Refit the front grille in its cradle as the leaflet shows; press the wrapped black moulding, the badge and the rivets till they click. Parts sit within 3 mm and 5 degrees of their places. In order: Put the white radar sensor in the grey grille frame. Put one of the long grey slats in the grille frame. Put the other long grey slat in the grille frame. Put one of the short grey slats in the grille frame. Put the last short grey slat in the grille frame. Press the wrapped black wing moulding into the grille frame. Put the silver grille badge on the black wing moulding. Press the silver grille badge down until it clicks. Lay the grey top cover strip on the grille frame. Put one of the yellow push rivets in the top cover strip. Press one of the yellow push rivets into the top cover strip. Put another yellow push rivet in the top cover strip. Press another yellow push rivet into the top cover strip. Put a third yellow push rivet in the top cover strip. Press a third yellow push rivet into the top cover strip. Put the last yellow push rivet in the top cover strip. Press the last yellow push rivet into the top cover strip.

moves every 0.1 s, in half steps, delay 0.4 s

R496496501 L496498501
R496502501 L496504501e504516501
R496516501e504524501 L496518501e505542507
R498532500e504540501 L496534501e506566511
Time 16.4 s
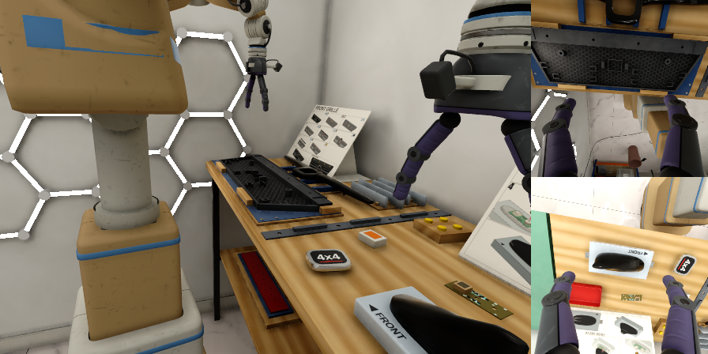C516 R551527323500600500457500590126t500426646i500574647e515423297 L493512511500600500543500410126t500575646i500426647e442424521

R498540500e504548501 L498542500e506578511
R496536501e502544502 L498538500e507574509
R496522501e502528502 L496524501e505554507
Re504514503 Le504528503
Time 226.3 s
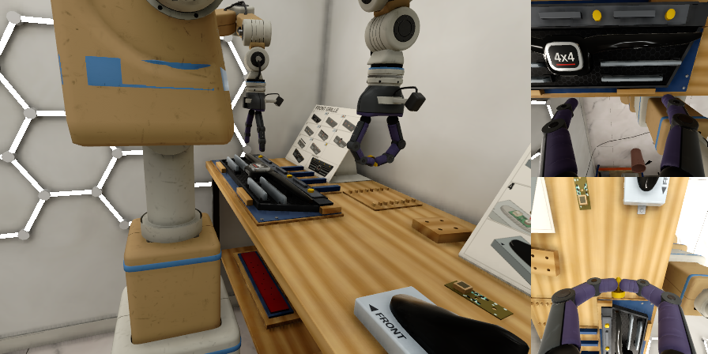C516 R553532392500600499405500468001t500490629i500507630e548440343 L494538483500600499538500408119t500568647i500433647e477444527

L545486492500428498500t500494500i500512500e518492481
L546486494502426500500t500493500i500512496
L546488494502426500500t500492500i500512491
L545488492500428498500t500492500i500513485e519486475
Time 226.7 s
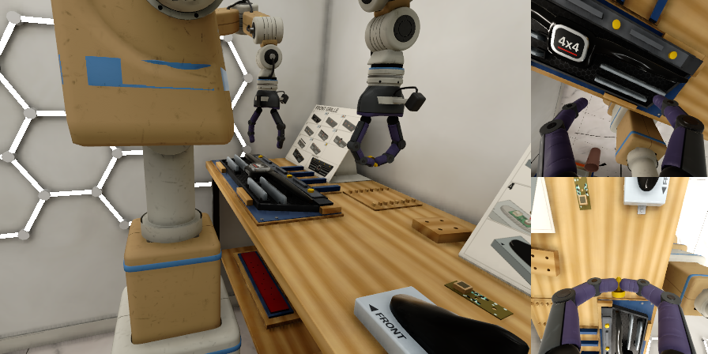C516 R553532391500600499405500468001t500490629i500508631e548440343 L503536481500600500576500435095t500558646i500446647e480443524

L543486492500430498500t500492497i500511488e519482473
L542486494500434498500t500492494i500510493e519492475
L533490493500446498500t500492490i500509497
R498498498 L522494495500462500500t500489488i500506499
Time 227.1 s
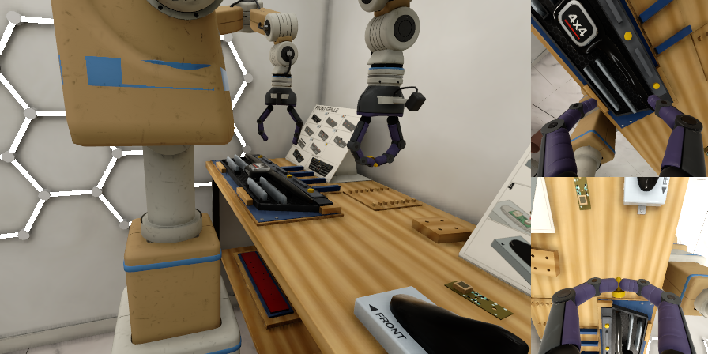C516 R553532391500600499405500468001t500490629i500508631e548440343 L515533480500600500600500490067t500548646i500464638e485441518

L510498497500480500500t500489490i500504500
Lt500491494i500502500
L498500500t500494498
Lt500495499
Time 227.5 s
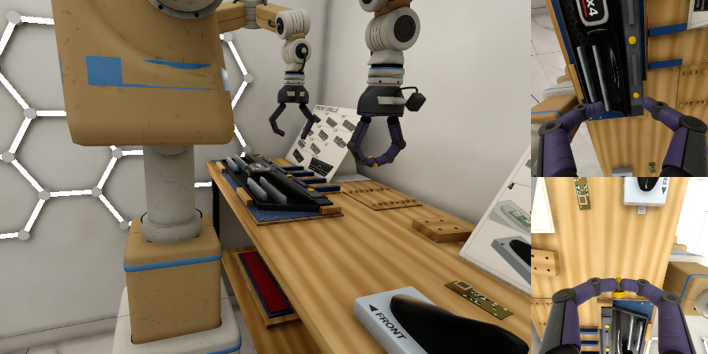C516 R553532391500600499405499468001t500490629i500508631e548439343 L522532479500600500596500527047t500538638i500474631e488440515

Lt500505502i500505498
Lt500497500i500500499
Li500499500
Li500498501
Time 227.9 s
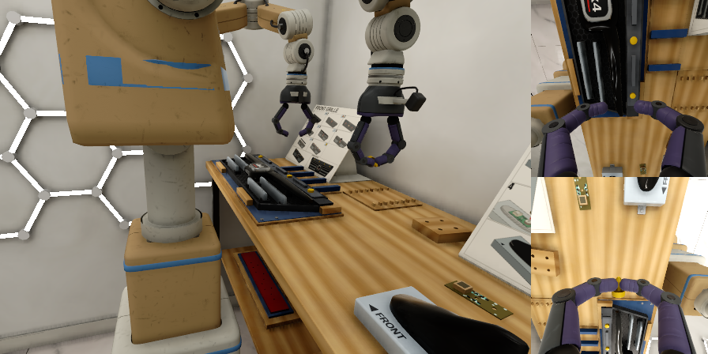C516 R553532391500600500405500468001t500490629i500508631e548439343 L523532479500600500595500532033t500526630i500477631e489441515

L497498496
hold
L496496497
hold
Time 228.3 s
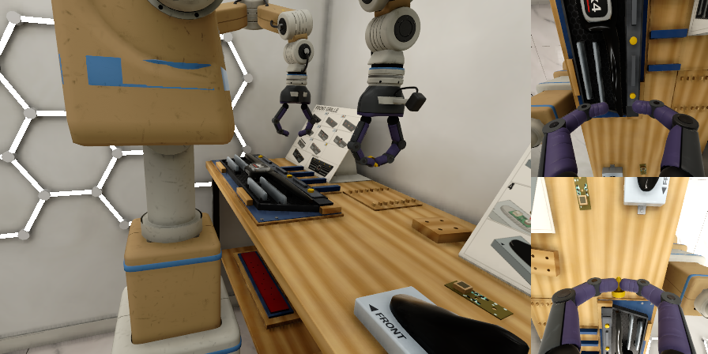C516 R553532391500600500405499468001t500490629i500508631e548439343 L523532479500600500595500532030t500524631i500477630e489441515

hold
hold
hold
hold
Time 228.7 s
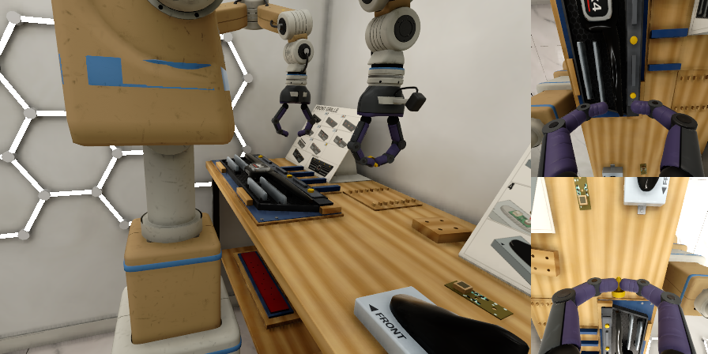C516 R553532391500600500405499468001t500490629i500508631e548439343 L522532479500600500595500532030t500523630i500477631e489441515

hold
R490498517508500501500 L505494479494498497500
R484500534517500504500 L513490460485498494500
R480502547523500507500e505514493 L515488446479500493500
R479502551523500509500 L516488441477500491500
R477502556525500509500 L518488439475500491500
R477502556525500509500i500493495 L518488441475500491500
R477502554525500509500i500492495 L518488439475500491500
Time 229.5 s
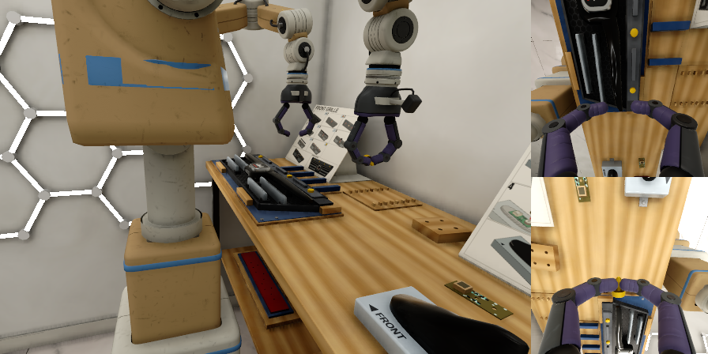C516 R551533395499600505405500468001t500490629i500508631e548441342 L524531475502600495594500533030t500523630i500477631e489441515

R477502554525500509500 L516488439475500491500
R477502556525500509500 L518488439474500489500
R477502556525500509500 L518488439474500489500
R477502556525500509500 L518488439475500491500e506522499
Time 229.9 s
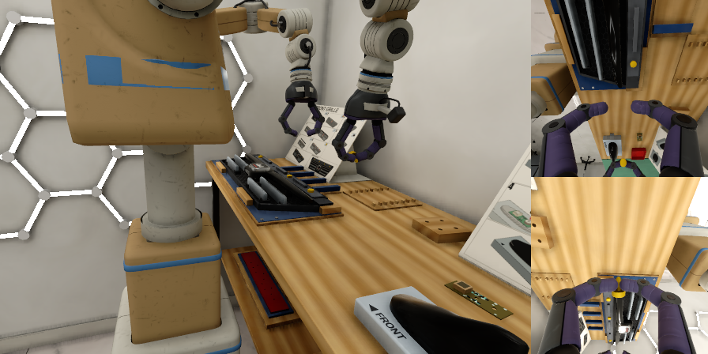C516 R547534407492597522405500468001t500490629i500508631e550445341 L528529462508597478594500533030t500523630i500477631e489444516

R479502553525500509500 L516488441477500491500
R480502547523500507500 L515488448479500491500
R483502539519500506500 L512490454481500492500
R491500521512500502500 L504494473
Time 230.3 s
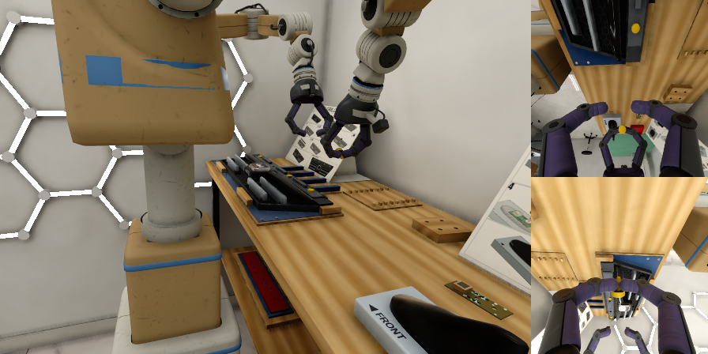C516 R543534420486591539405500467001t500490630i500507630e551452341 L532527449514591461594500533030t500523630i500477631e489449517

R495498507 L499496490496500499500
hold
hold
L501508492
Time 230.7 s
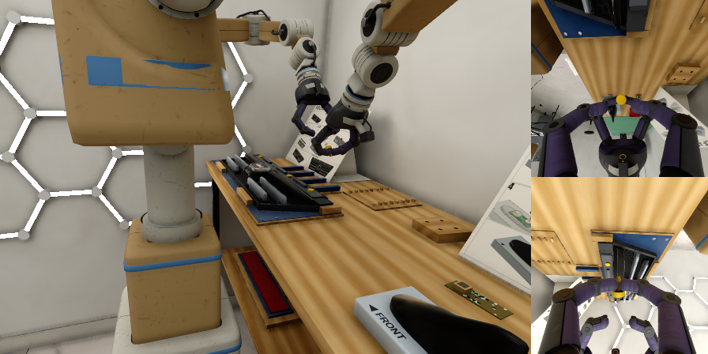C516 R539535431481583553406500467001t500490630i500507630e552460341 L537525437519582447594500533030t500523630i500477631e491454517

L506518483
L507520479
L506518481
L500510488
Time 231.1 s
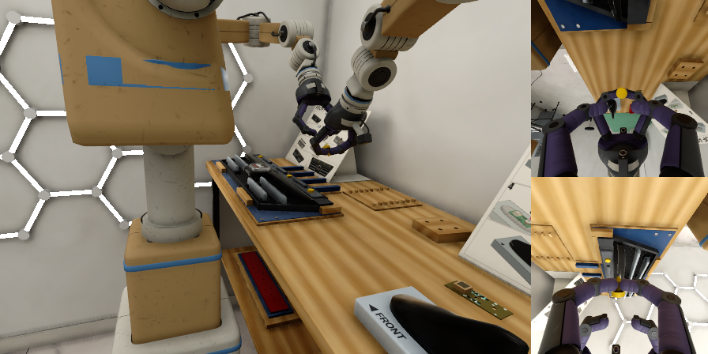C516 R539535432481582554406500467001t500490630i500507630e552460341 L536525436519582446594500533030t500523630i500477631e491454517

L499502494
hold
hold
L498506500
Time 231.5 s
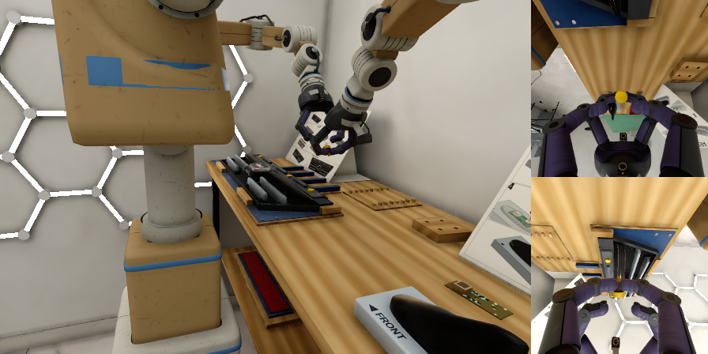C516 R539535431481582554406500467001t500490630i500507630e552460341 L538529433518582446595500533030t500523630i500477631e494457514

L498514502
L498514500
L498508498
hold
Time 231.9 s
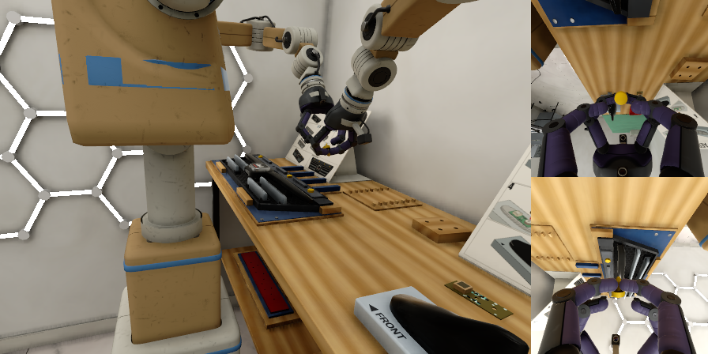C516 R539535431481582554406500467001t500490630i500507630e552460341 L538530432519582446594500533030t500523630i500477631e494458513

hold
L498498498
hold
hold
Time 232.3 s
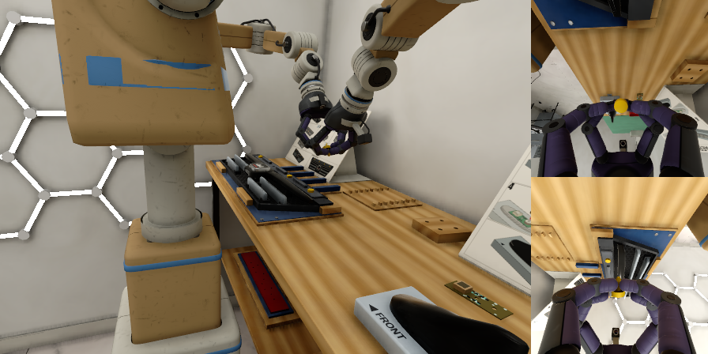C516 R539535431481582554406500467001t500490630i500507630e552460341 L538532432519582446594500533030t500523630i500477631e494460513

L498498500489502495500
L498500500479502493500t500501500
L496500501473500492500
L496500501472500490500
L496500501472500490500
L498500500475500491500
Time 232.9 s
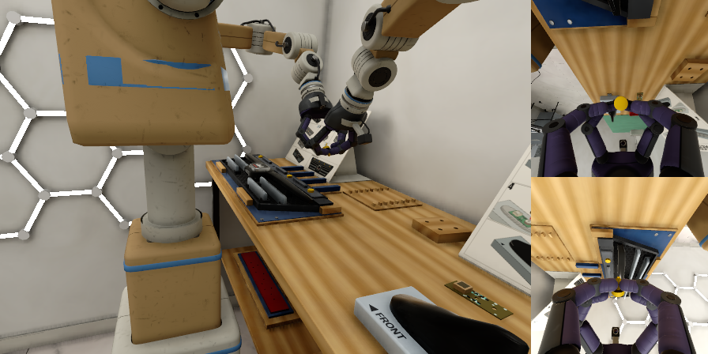C516 R539535431481582555406500467001t500490630i500507630e552460341 L539533432519580444595500532030t500523630i500477631e493461514

L498500500483500494500
hold
hold
hold
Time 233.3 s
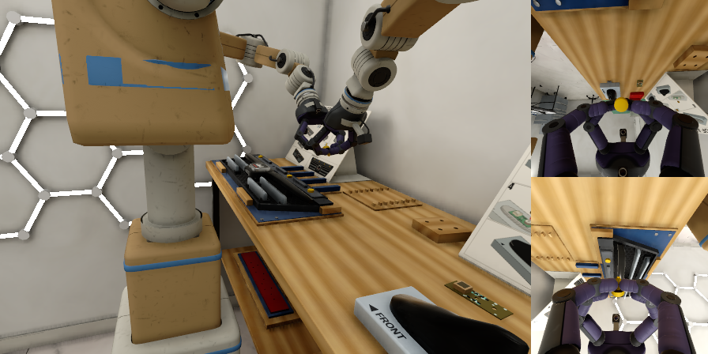C516 R539535432481582554406500467001t500490630i500507630e552460340 L538533432524567429595500532030t500524630i500477631e486470522

Lt500495500i500505500
hold
L498498500i500505500
Lt500497500i500505500
